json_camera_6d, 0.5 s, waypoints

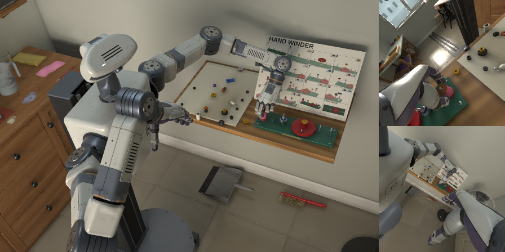R -61 19 1032, 8 71 70, 53 -63 57, 96, tips 15 -12 123, 21 106 124, 4 106 125, -13 107 122, -28 104 102. L 325 -67 1641, 6 70 71, 61 -59 53, 35, tips 15 -21 124, 24 -72 125, 7 -72 125, -10 -39 64, -22 -39 60. Base. Camera 1186, -9 -71 -70
{"right": {"position": [-0.061, 0.019, 1.032], "rotation": [-0.846, -0.321, 0.427, 0.527, -0.627, 0.573], "gripper": 0.096, "thumb": [0.015, -0.012, 0.123], "index": [0.021, 0.106, 0.124], "middle": [0.004, 0.106, 0.125], "ring": [-0.013, 0.107, 0.122], "little": [-0.028, 0.104, 0.102]}, "left": {"position": [0.325, -0.067, 1.641], "rotation": [-0.793, -0.397, 0.461, 0.606, -0.593, 0.531], "gripper": 0.035, "thumb": [0.015, -0.021, 0.124], "index": [0.024, -0.072, 0.125], "middle": [0.007, -0.072, 0.125], "ring": [-0.010, -0.039, 0.064], "little": [-0.022, -0.039, 0.060]}, "base": [0.000, 0.000, 0.000]}

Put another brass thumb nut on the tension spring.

{"right": {"position": [-0.061, 0.019, 1.032], "rotation": [-0.846, -0.321, 0.427, 0.527, -0.627, 0.573], "gripper": 0.096, "thumb": [0.015, -0.012, 0.123], "index": [0.021, 0.106, 0.124], "middle": [0.004, 0.106, 0.125], "ring": [-0.013, 0.107, 0.122], "little": [-0.028, 0.104, 0.102]}, "left": {"position": [0.318, -0.095, 1.614], "rotation": [-0.819, -0.371, 0.438, 0.570, -0.609, 0.551], "gripper": 0.035, "thumb": [0.015, -0.021, 0.124], "index": [0.024, -0.071, 0.125], "middle": [0.007, -0.071, 0.125], "ring": [-0.010, -0.040, 0.066], "little": [-0.021, -0.039, 0.060]}, "base": [0.000, 0.000, 0.000]}
